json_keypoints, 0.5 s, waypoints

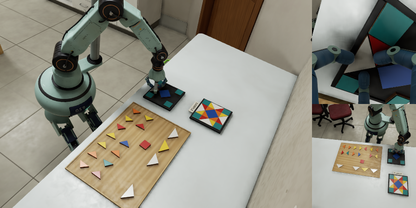R 256 355 21, 0 -1 -100, 98 22 0, 31, tips 0 -24 132, 20 12 132, -20 12 132. Base. Camera 987 -475 1036, -45 53 -72, 70 71 8
{"arm": {"points": [255.7, 355.9, 141.2, 230.9, 349.6, 21.2, 281.0, 360.8, 21.2], "thumb": [0.0, -24.1, 132.0], "index": [20.3, 12.1, 132.1], "middle": [-20.3, 11.7, 132.1]}, "base": [0.0, 0.0, 0.000]}

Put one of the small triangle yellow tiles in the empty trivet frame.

{"arm": {"points": [256.3, 354.5, 154.2, 233.4, 349.2, 34.2, 279.4, 358.6, 34.2], "thumb": [0.0, -21.6, 131.0], "index": [17.9, 10.0, 130.0], "middle": [-17.0, 9.7, 130.3]}, "base": [0.1, 0.1, 0.000]}
